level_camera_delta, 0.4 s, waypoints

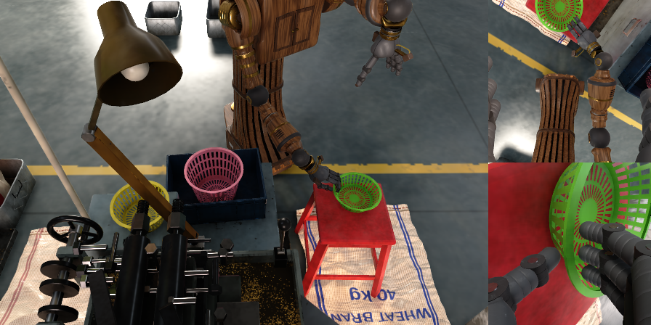R 395 1438 1073, 69 71 -14, 69 -71 -15, 16, tips 0 -18 144, 23 18 146, 0 16 146, -23 18 146. L 433 812 1066, 0 100 0, -86 0 -50, 126, tips 0 76 145, 23 -74 147, 0 -74 147, -23 -74 147. Camera 1998, 0 76 65, 100 0 0

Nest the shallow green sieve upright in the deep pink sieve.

R502504500499501500484t500514495i500492498m500491498r500492498 L500500502500500500500
